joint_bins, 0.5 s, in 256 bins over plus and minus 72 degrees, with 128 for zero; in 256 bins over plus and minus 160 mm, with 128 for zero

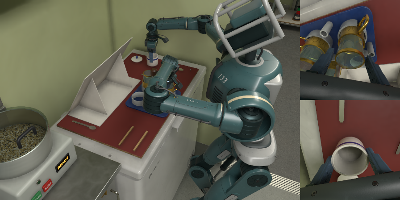R joints 85 72 -95 65 92 -81 -3, 453 -580 64, 0 -1 -100, 8 100 -1, 69. L joints 95 -6 -96 95 -102 71 -126, 373 -171 122, 22 -25 -94, 76 65 1, 68. Torso joints 405. Base. Camera 275 981 1007, 10 -77 -63, -99 -12 -1

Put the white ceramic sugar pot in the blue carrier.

142 129 131 148 126 111 147 149 134 140 135 138 132 134 130 159 129 128 128 128
